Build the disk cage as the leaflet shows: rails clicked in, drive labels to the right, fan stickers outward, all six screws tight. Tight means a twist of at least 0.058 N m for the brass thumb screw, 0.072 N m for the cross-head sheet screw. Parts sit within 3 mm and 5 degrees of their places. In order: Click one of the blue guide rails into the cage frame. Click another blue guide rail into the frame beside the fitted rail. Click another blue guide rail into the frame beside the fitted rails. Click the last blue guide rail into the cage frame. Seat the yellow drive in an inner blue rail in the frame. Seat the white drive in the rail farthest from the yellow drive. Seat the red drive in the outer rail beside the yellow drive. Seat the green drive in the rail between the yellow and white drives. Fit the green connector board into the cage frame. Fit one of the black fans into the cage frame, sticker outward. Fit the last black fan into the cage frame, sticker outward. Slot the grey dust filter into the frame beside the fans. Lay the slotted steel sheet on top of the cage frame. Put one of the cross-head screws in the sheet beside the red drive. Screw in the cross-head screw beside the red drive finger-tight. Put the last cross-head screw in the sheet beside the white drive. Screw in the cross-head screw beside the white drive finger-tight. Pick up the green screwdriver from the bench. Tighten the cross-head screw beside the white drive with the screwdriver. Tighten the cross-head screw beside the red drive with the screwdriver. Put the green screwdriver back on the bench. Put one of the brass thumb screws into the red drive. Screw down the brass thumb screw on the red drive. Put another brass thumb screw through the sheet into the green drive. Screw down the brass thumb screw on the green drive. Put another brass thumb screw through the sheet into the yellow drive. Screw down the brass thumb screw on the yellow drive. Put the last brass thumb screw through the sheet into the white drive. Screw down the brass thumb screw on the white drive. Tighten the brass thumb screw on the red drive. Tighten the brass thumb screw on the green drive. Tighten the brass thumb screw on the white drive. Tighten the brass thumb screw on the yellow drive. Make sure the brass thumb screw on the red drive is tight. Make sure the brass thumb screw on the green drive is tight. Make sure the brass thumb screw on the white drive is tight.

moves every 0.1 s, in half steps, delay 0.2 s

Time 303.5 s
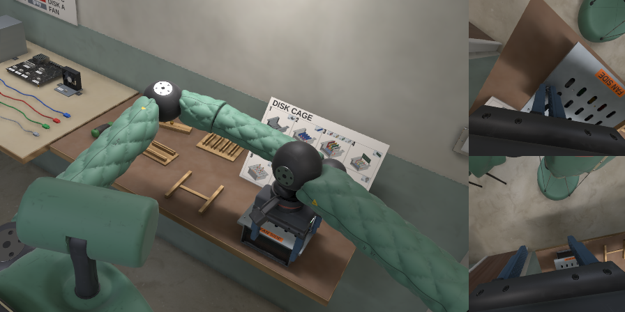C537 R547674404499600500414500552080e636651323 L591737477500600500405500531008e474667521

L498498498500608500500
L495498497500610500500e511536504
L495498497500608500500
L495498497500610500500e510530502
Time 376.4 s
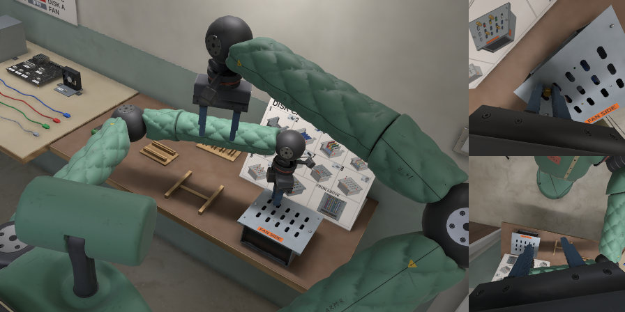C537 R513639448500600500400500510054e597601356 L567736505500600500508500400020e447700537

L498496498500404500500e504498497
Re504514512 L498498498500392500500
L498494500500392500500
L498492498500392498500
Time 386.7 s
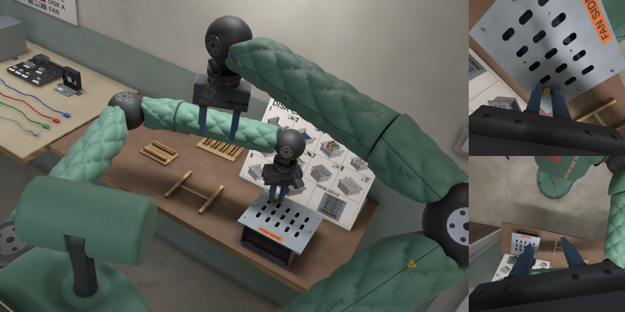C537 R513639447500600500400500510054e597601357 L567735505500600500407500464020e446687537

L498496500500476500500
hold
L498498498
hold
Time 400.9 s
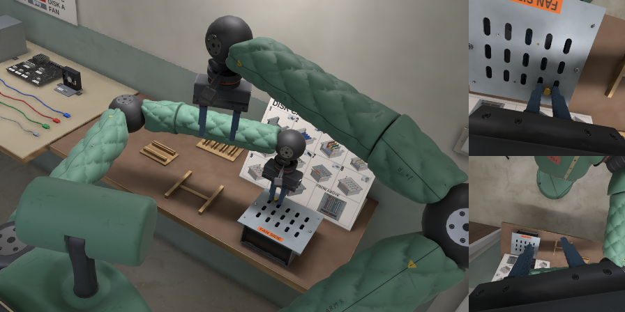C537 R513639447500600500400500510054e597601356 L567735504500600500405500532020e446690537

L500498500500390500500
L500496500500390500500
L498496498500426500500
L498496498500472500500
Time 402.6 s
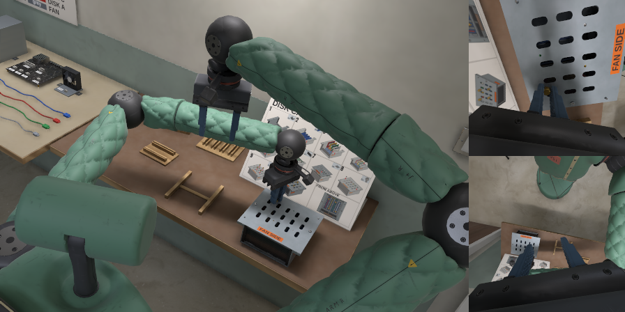C537 R513639447500600500400500510054e597601356 L567736504500600500419500441013e446687537

L498496498500576500500
L498496498500600500500e504520501
L498496498500608500500
L498496498500610500500e504518501
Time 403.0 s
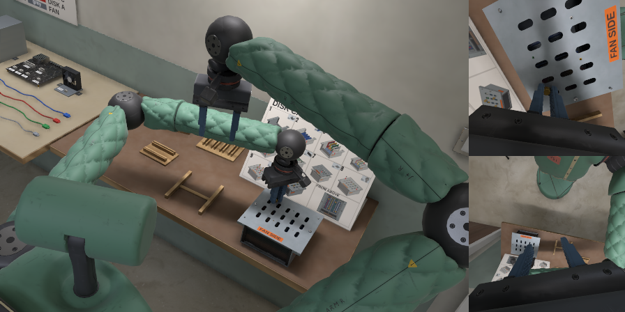C537 R513639447500600500400500510054e597601356 L567736504500600500403500475013e446689537

L498496500500606500500
L498496500500608500500e506512499
L498496500500608500500
L498496500500610500500
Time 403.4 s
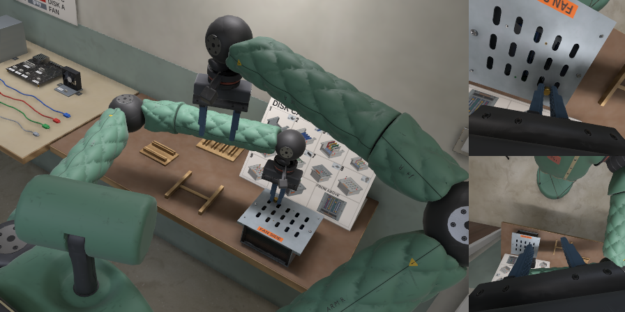C537 R513639447500600500400500510054e598601356 L567736504500600500416500555013e446691537

L498496500500608500500e502518502
L498496500500610498500
L498496500500610500500e506512499
L498496500500606500500
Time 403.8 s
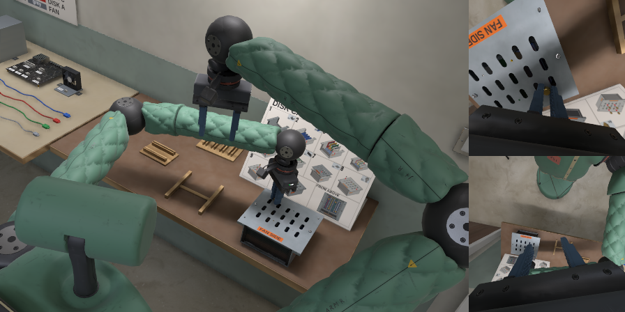C537 R513639448500600500400500510054e598600357 L567736505500600500485500599013e446694537

L498496500500608500500e506512499
L498496500500610500500
L500496498500606500500
L500496498500606500500e506512499
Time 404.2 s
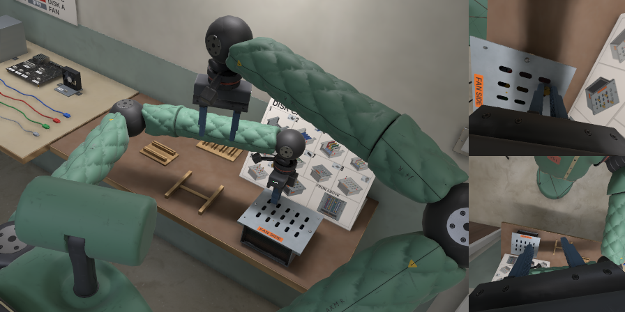C537 R513639447500600500400500510054e597601356 L567736505500600500563500577013e447696537

L498496500500608500500
L498496500500610500500e504510499
L498496498500608500500
L498496498500610500500
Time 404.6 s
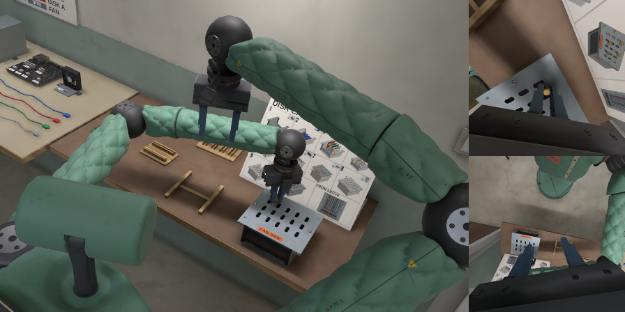C537 R513639447500600500400500510054e597601356 L567736505500600500600500506013e447697537

L498496498500608500500e506512499
L498496498500608500500
L498496498500606500500e504510499
L498496498500608500500
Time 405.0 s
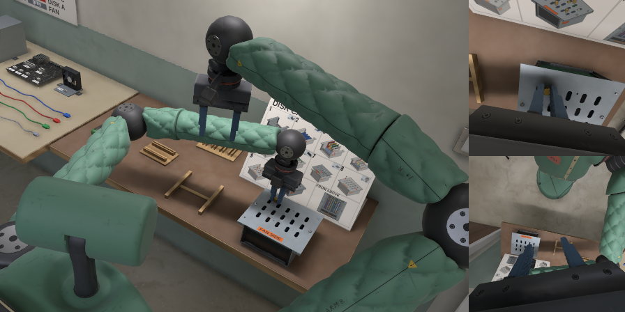C537 R513639447500600500400500510054e597601356 L568736505500600500571500430013e448699537

L498496498500608500500e504510499
L498496498500576500500
L498496500500530500500
hold
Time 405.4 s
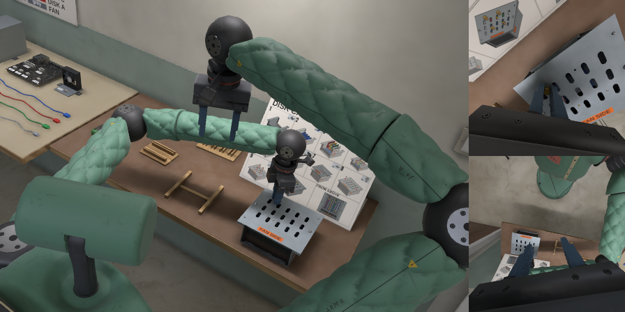C537 R513639447500600500400500510054e598601357 L568736505500600500501500400013e448700537

hold
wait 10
L498496500500500500510
L498496500500500500507
hold
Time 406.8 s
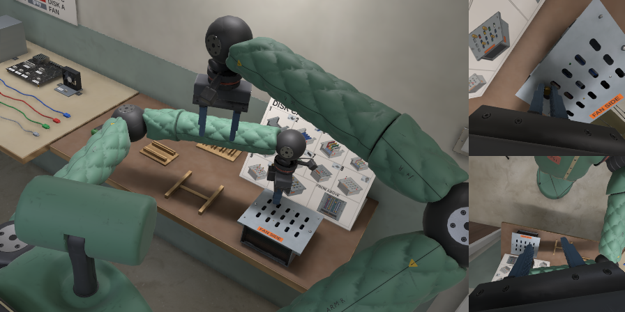C537 R513639447500600500400500510054e598601357 L568736505500600500494500400013e448700537

hold
L498498498500492500500
L498498498500454500500
L498496498500414500500e500502500
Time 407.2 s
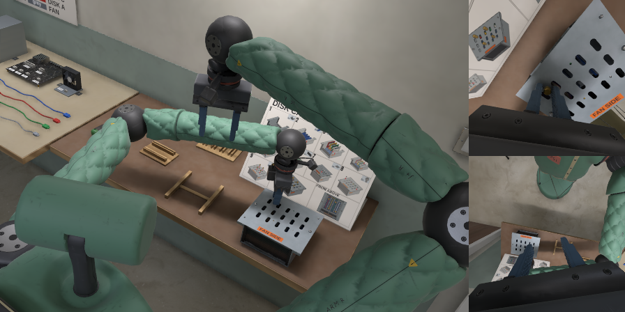C537 R513639448500600500400500510054e598601357 L568735505500600500494500400020e448700537

L498496498500398500500
L498496500502392500500e500498500
L498498500502392500500
L498498498500394500500e500500500
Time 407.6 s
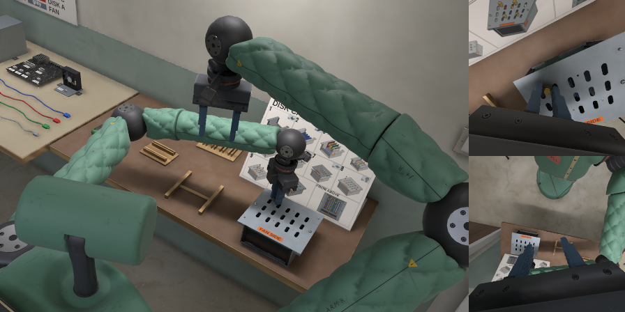C537 R513639447500600500400500510054e598601357 L567735505500600500555500416020e448699537

L498500498500396500500
L496496501500394500500e500500500
L496496499500392500500
L498496498500394500500e500498500
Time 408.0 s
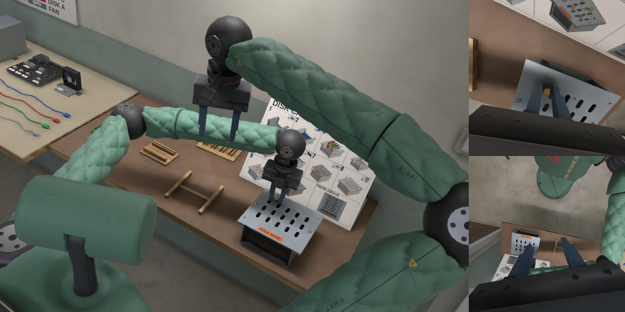C537 R513639447500600500400500510054e598601357 L567736505500600500599500483020e447697538

L498496498500394500500
L498496498500392500500
L497498496500392500500e506494497
L497498496500394500500
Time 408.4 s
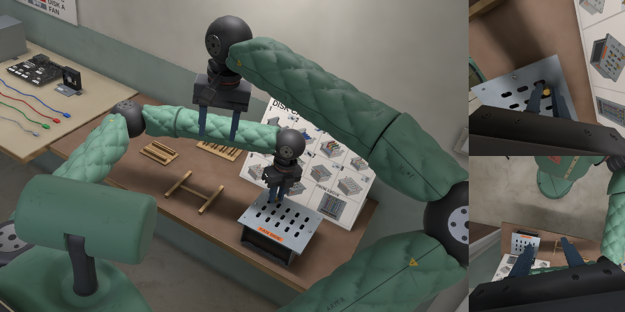C537 R513639447500600500400500510054e598600357 L567735505500600500580500560020e447696538

L498496498500410500500
L498494500500452500500
L498496498500488500500
hold
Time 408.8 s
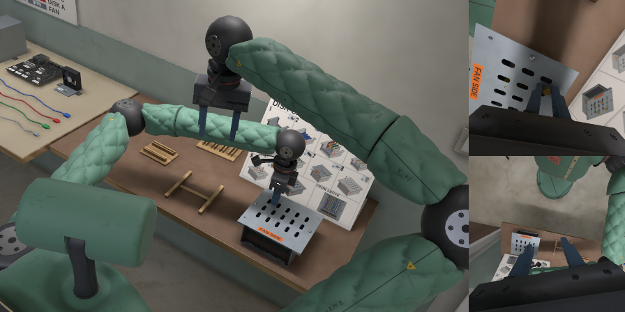C537 R513639447500600500400500510054e597602356 L567735505500600500522500598020e447695537

L498498498500500500500
hold
L498498500500500500494
hold
L498496498
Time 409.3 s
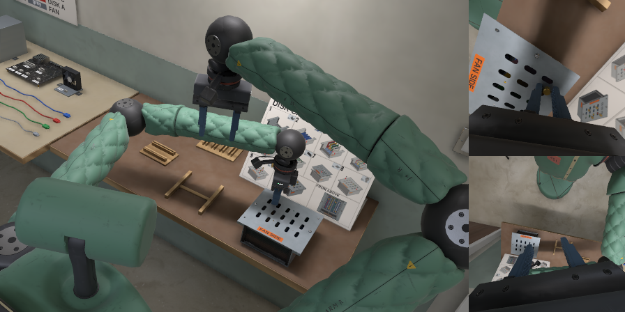C537 R513639447500600500400500510054e597602356 L567736505499600500520500598019e447695537

L498496498500500498495
hold
L498496498500500500496
L498496498500518500504
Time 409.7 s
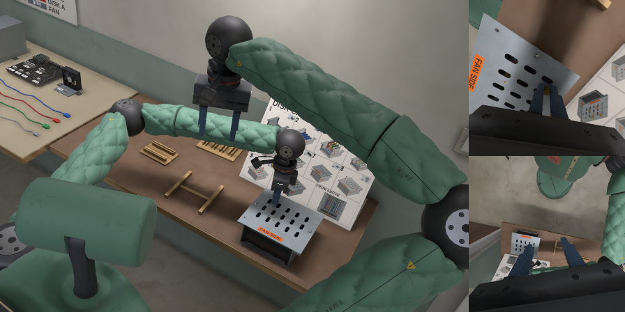C537 R513639447500600500400500510054e597602356 L567736505500600500520500598013e446695537

L498496500500558500500e508506499
L498496500500592500500
L500496500502604500500
L500496498502606500500e506512499
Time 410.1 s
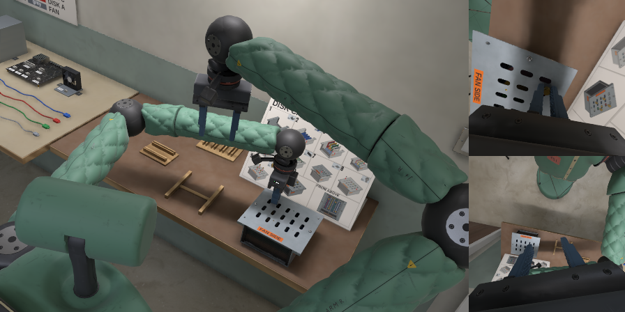C537 R513639447500600500400500510054e597601356 L567735505500600500556501583013e447695537

L498498498500606500500
L498498500500606500500e506510499
L498498500500608500500
L498498498500608500500
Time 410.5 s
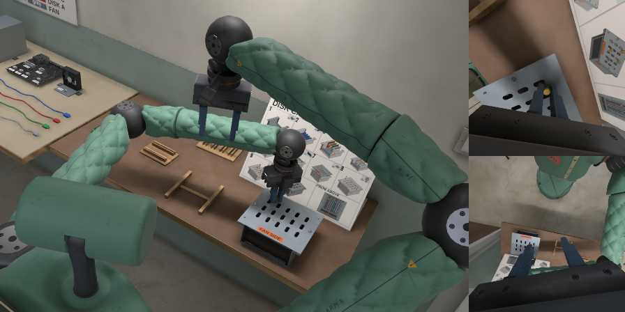C537 R513639447500600500400500510054e597601356 L567735505500600500599500517013e447697537

L498498498500608500500e506512499
L498498498500606500500
L498496498500608500500
L498496498500610500500e504512499
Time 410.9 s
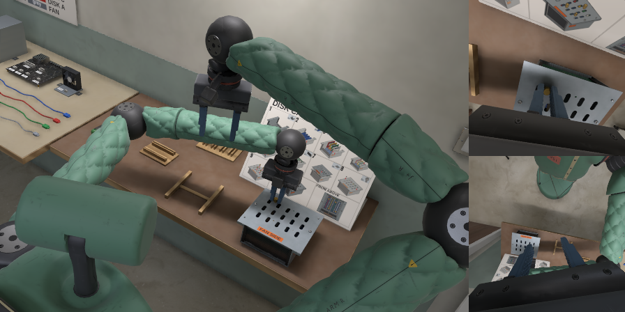C537 R513639447500600500400500510054e597601356 L568735505500600500580500440013e447698537

L498498498500608500500
L498498498500606500500e504510499
L498498498500578500500
L498498500500534500500
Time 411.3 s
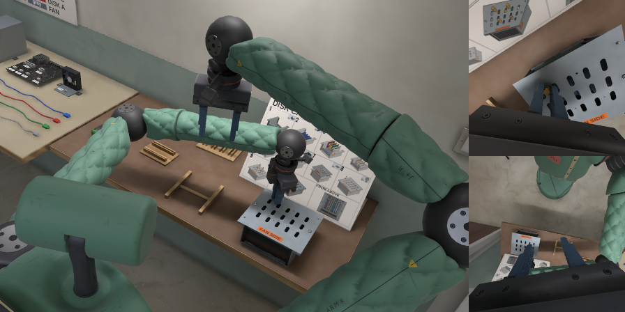C537 R513639447500600500400500510054e597601356 L568735505500600500510500400013e448700537

hold
hold
hold
hold
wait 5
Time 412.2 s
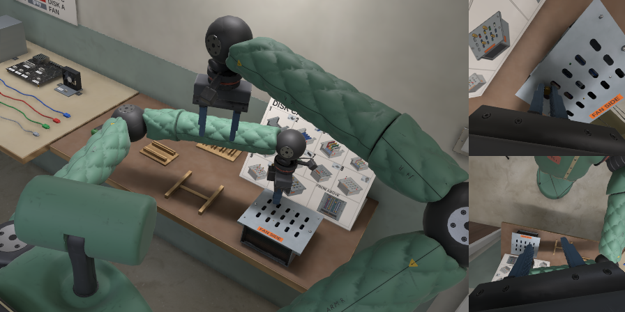C537 R513639447500600500400500510054e598601357 L568735505500600500494500400013e448700537

hold
hold
hold
L498498500500500500511
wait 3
L498496498
hold
hold
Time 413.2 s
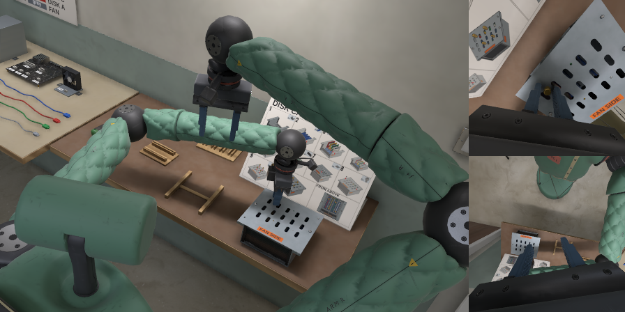C537 R513639448500600500400500510054e598601357 L568736505500600500494500400024e448700537

hold
hold
L491468507
L481442519500496498500
L460458542500470498500e461482508
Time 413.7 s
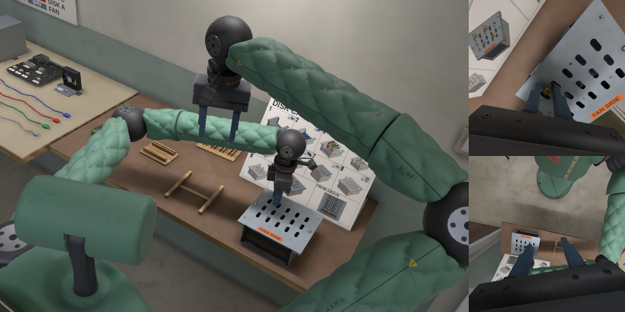C537 R513639447500600500400500510054e598601357 L567735505499600500494500400024e447699538

Re503510510 L437490568500440500500
L424504586500428500500
L419506593500430500500
L419512591500432500500
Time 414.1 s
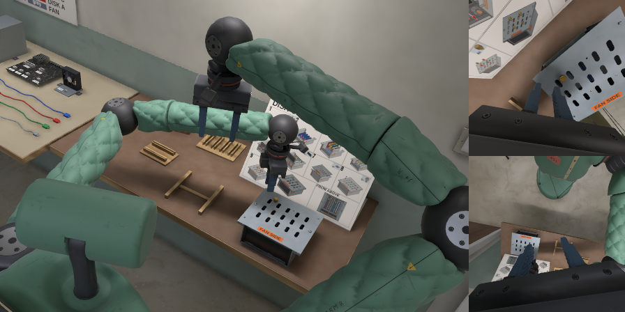C537 R513639447500600500400500510054e597601356 L557728517500600500525500403024e433695540

L419508591500432500500
L419506591500432502500e420510504
L420506589500432502500e427506501
L419508591502430502500e429506499
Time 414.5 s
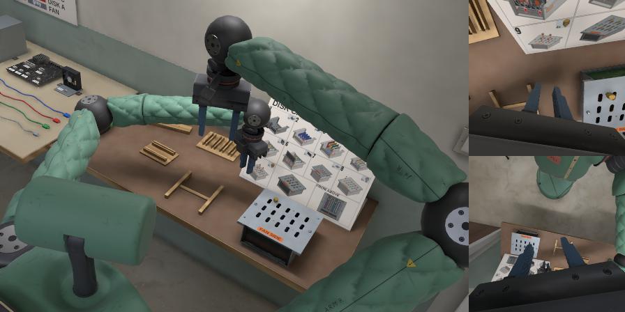C537 R513639448500600500400500510054e597601356 L539731538501600500570499429024e413698542

L417510593502430500500e431508496
L419508593500430500500
L421508591500432500500
L421508591500432502500
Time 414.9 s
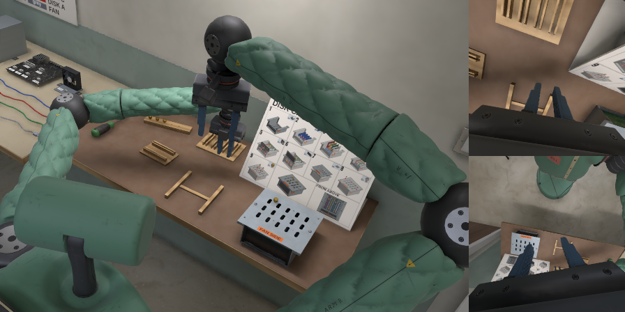C537 R512639448500600500400500510054e597601356 L521734559500600500597500475024e396699541

L420508589500430502500e454506493
L421508591502430502500e463504494
L421508591502432502500e467506493
L420510589502432500500e475510496
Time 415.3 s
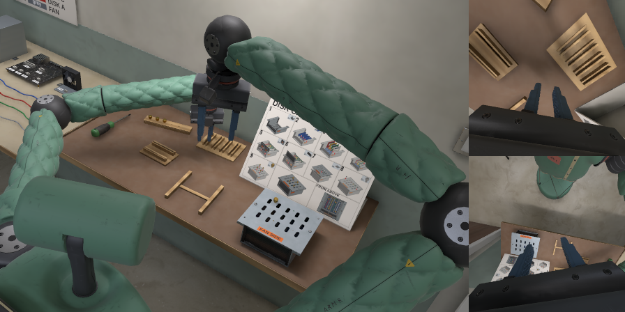C537 R512639448500600500400501510054e598600356 L503736580500600500596500529024e384700539

L419506591502430500500e475506494
L419508591500430500500e488506498
L421506591500430500500e494508499
L428504584502434502500e502504502
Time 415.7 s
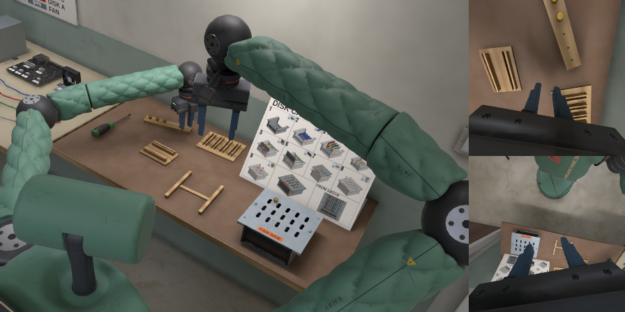C537 R512639448500600500400501510054e598602356 L485739600500600500568500573024e376701538

L438508570502442502500e502508500
L460514542502464500500e507512503
Re502506514 L483518519e510512502
L497512505
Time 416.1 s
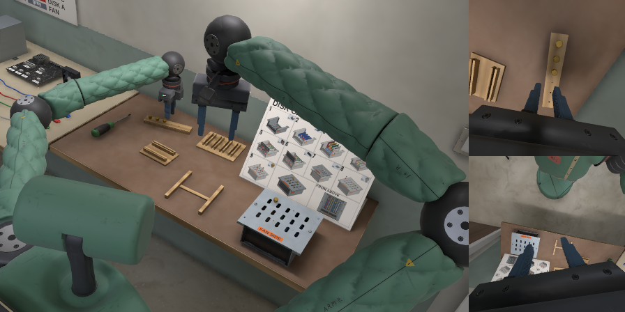C537 R512639448501600500400501510054e598600356 L470741618500600499527501596024e374702537

hold
hold
hold
hold
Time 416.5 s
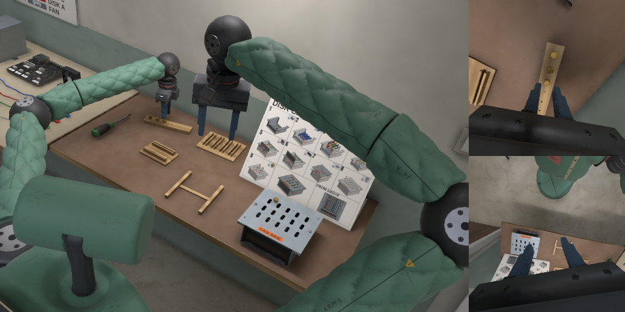C537 R513639448500600500400500510054e598601356 L469744619500600500525500597024e373703537

hold
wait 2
L501496496
L503494495
L503494495
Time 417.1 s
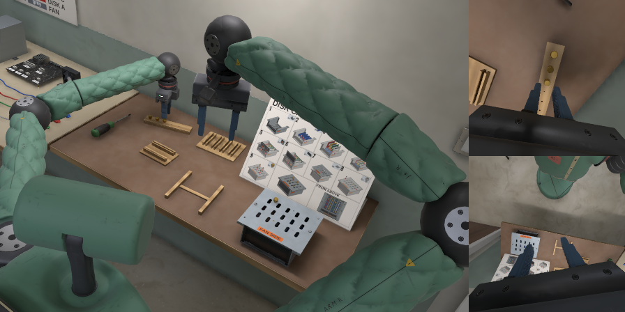C537 R512639448500600500400501510054e598601356 L469744619500600500526500597024e374703537

hold
hold
L496510499500498500500
L492522499
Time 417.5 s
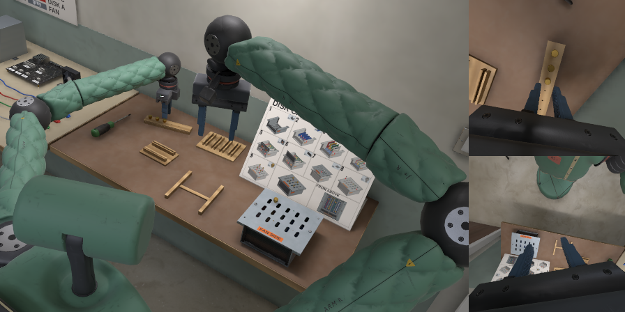C537 R512639448500600500400501510054e598601356 L469744619500600500526500597024e374703537

L494522499
L498516498
L500514498
L500512498
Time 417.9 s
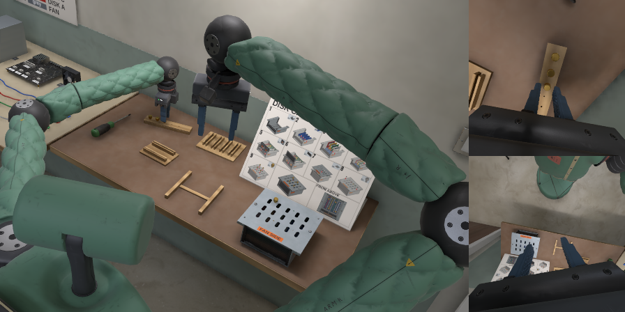C537 R512639448501600500400501510054e598601356 L468749619500600500525500597024e373705537

L500506498
hold
hold
hold
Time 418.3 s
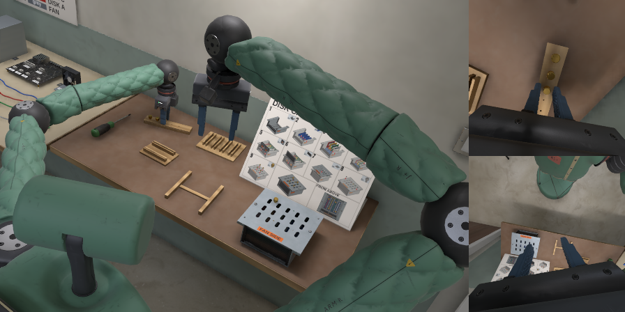C537 R512639448500600500400501510054e598601356 L468751619500600500525500597024e373706537

hold
L501496496500500500476
hold
hold
L500496498
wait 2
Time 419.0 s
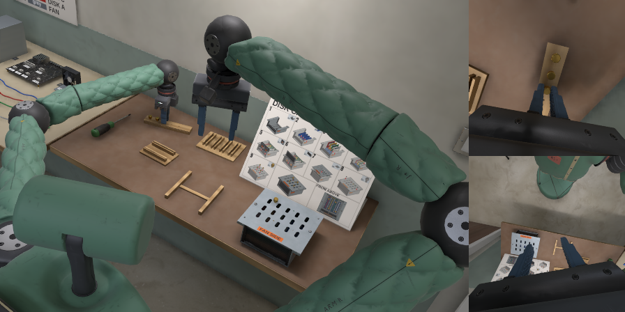C537 R512639448500600500400501510054e598601356 L468752619500600500525500597013e373706537

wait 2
L501478496
L508462489500498500500
L533464463500484500500e519492505
L557474435500470500500e521494505
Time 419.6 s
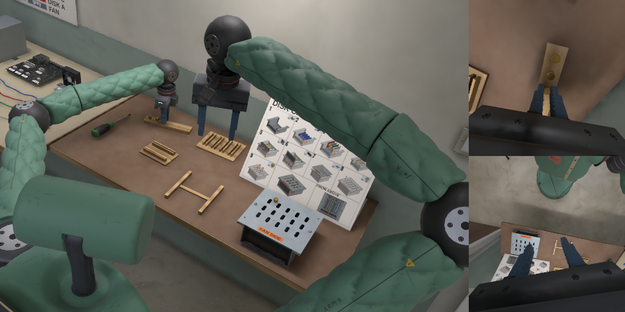C537 R512639448500600500400501510054e598601356 L468749619500600500524500597013e373705537

L576478416500462500500e527500508
L585480406500458500500e538502510
L587482404498456500500e546500513
L588482402498456500500e550502513
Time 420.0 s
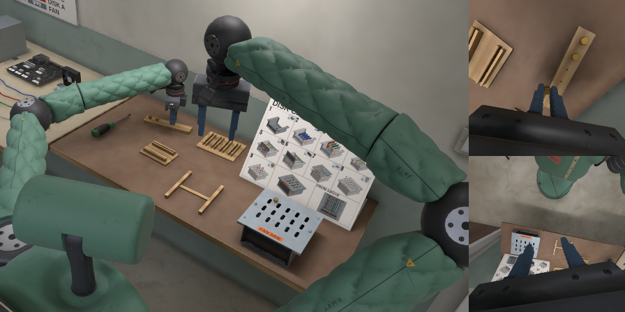C537 R513639448500600500400501510054e598601356 L482744605500600500501500600013e376703538

L587482404500456500500e550498511
L585482404500456500500e556500512
L588478402498456498500e565502513
L587478404498456498500e571494512
